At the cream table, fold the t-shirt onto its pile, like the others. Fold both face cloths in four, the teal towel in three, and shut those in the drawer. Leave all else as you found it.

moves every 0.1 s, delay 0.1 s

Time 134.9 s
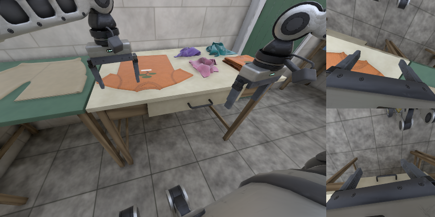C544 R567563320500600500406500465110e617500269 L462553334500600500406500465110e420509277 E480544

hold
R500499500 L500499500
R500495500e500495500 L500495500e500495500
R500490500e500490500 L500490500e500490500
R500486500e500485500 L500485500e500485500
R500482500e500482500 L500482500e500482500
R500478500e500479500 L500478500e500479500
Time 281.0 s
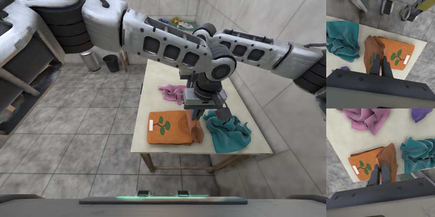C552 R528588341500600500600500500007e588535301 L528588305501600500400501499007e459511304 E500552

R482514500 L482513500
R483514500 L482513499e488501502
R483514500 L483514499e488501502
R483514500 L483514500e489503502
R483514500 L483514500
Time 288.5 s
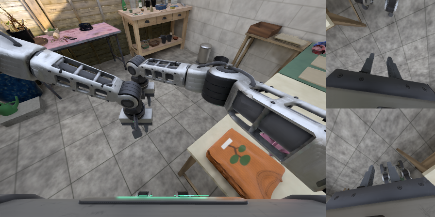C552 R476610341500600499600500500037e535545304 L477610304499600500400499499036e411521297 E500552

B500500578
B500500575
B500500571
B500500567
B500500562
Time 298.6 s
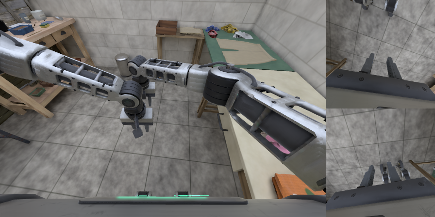C552 R477610340500600499600500500037e539546304 L477610304499600500400499500036e415521302 E500552

B516500473
B513500478
R499500500 B510500483
B507500489
B504500495
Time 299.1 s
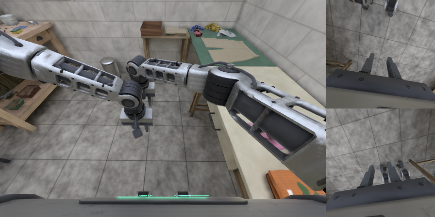C552 R477610340500600499600500500037e538546304 L477610304499600500400499500036e414521300 E500552

B505500499
B513500500
B525500500
B537500500
B547500500
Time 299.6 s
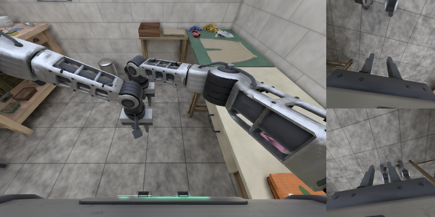C552 R477610341500600500600500500037e538546306 L477610305499600500400499500036e414521303 E500552

B555500500
B561500500
B565500500
B566500501
B564500501
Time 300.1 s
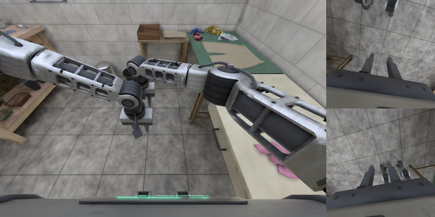C552 R477610341500600499600500500037e538546307 L477610304499600500400499500036e414521303 E500552

B561500500
B555500500
B548500500
B538500500
B528500500
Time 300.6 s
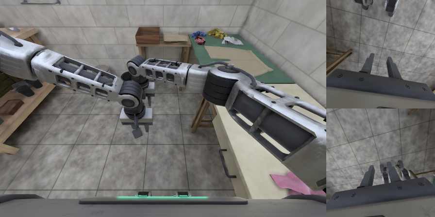C552 R477610340500600499600500500037e538545305 L477610304499600500400499500036e414521301 E500552

B516500500
hold
hold
hold
hold
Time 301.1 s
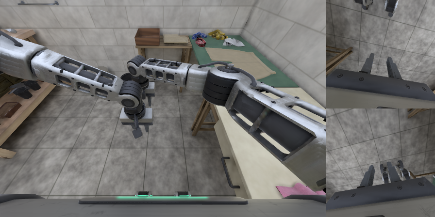C552 R477610341500600499600500500037e538546304 L477610304499600500400499500036e414521300 E500552

hold
R500500500
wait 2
B500500499
B501500495
B503500489
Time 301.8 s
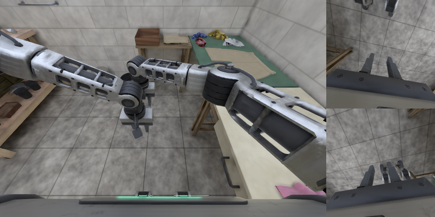C552 R477610340500600499600500500037e538546304 L477610304499600500400499500036e414521300 E500552

B505500481
B506500474
R501500500 B508500467
R501500500 L501500500 B509500461
B511499455
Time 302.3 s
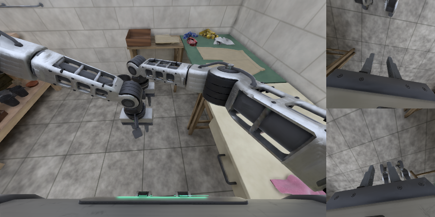C552 R477610341500600500600500500037e540546304 L477610304499600500400499500036e415521302 E500552

B512499450
R501500500 B514499444
B515499439
B516499434
B516499430
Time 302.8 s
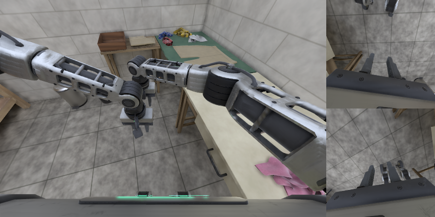C552 R477610341500600499600500500037e541546304 L477610304499600500400499500036e416521303 E500552

B517499426
B518499423
B519499421
R501500501 B520499418
R501500500 B520498417
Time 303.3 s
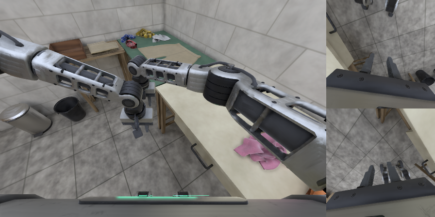C552 R477610341500600499600500500037e541546304 L477610304499600500400499500036e417521304 E500552

L501500500 B520498416
B521498415
B521499415
B520499416
B519498418
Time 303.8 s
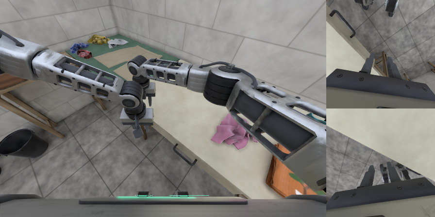C552 R477610341500600499600500500037e541546303 L477610304499600500400499500036e417521304 E500552

B519498420
B519499422
B518499424
B517499428
B516499433
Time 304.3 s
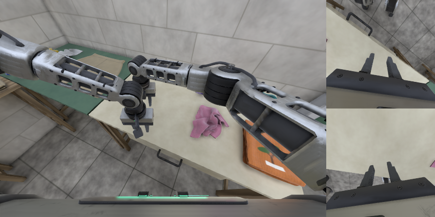C552 R477610340500600499600500500037e541546303 L477610304499600500400499500036e416521303 E500552

B515499437
R499500500 L499500500 B514499442
B513499447
B512500453
B510500459
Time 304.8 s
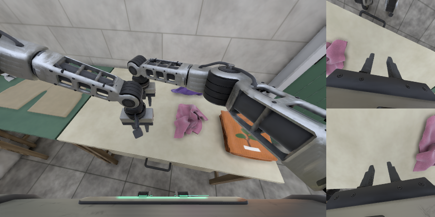C552 R477610341500600499600500500037e540546304 L477610304499600500400499500036e415521302 E500552

B508500465
B507500471
R499500500 B505500478
R499500500 L499500500 B503500486
R499500499 B502500493
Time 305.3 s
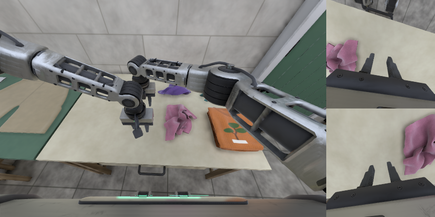C552 R477610341500600499600500500037e538546303 L477610304499600500400499500036e414521300 E500552

hold
hold
hold
hold
hold
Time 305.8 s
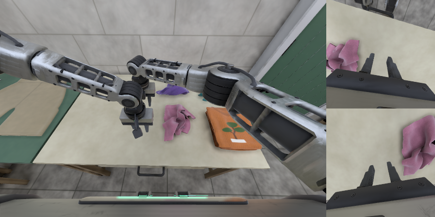C552 R477610341500600499600500500037e538546304 L477610304499600500400499500036e414521300 E500552

R508500500500504500500 L500500500500503500500
R517500500499508500500 L500500499501506500500
R527500499499512501500 L501500498501510499500
R533500498499515501500 L502501498501513499500
R536500499498517501500 L502501498501514499500
